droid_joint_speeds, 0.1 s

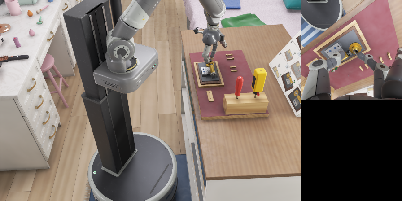R joints -38 32 23 113 -30 45 -25, 325 418 115, 0 0 -100, 7 100 0, 36, tips 0 -32 176, 30 125 157, 0 28 177, -30 124 157. Torso joints 832. Base. Camera 775 -868 1066, -41 61 -68, 86 51 -6

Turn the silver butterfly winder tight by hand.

[0.17, -0.08, 0.04, 0.14, -0.04, -0.02, -0.31, 0.72, 0.000, 0.000, 0.000, 0.000, 0.000, 0.000, 0.000, 0.000, 0.000, 0.000, 0.000, 0.000, 0.000, 0.000, 0.000, 0.00]
